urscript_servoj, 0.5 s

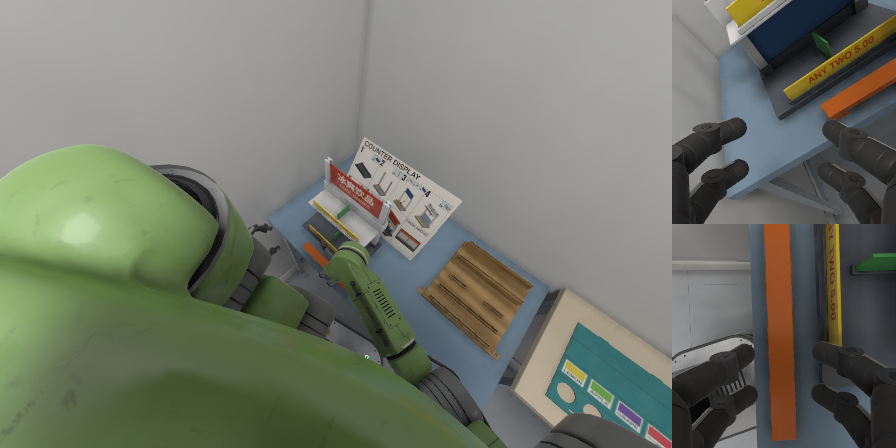R joints -58 -35 73 56 28 -93 101, 302 153 94, 15 24 -96, 96 -29 8, 43, tips 18 -29 147, 18 29 147, -18 30 147, -18 -30 147. L joints 93 -34 40 84 109 -137 6, 271 401 127, 82 -25 -52, -52 -70 -49, 57, tips 19 36 146, 18 -36 146, -18 -36 147, -18 36 146. Torso joints 821. Base. Camera 89 34 840, 43 24 -87, 49 -87 0
servoj([-1.0063, -0.6069, 1.2769, 0.9715, 0.4848, -1.6215, 1.7700]) # right
rq_move(169) # right
set_thumb([0.018, -0.029, 0.147]) # right
set_index([0.018, 0.029, 0.147]) # right
set_middle([-0.018, 0.030, 0.147]) # right
set_ring([-0.018, -0.030, 0.147]) # right
servoj([1.6284, -0.5892, 0.7004, 1.4578, 1.8985, -2.3877, 0.1037]) # left
rq_move(141) # left
set_thumb([0.019, 0.036, 0.146]) # left
set_index([0.018, -0.036, 0.146]) # left
set_middle([-0.018, -0.036, 0.147]) # left
set_ring([-0.018, 0.036, 0.146]) # left
set_torso([0.821])
set_base([0.000, 0.000, 0.0000])

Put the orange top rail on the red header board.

servoj([-1.0056, -0.5238, 1.1710, 0.8745, 0.4435, -1.5447, 1.7388]) # right
rq_move(168) # right
set_index([0.018, 0.030, 0.147]) # right
servoj([1.6280, -0.5878, 0.7000, 1.4563, 1.8990, -2.3878, 0.1036]) # left
rq_move(140) # left
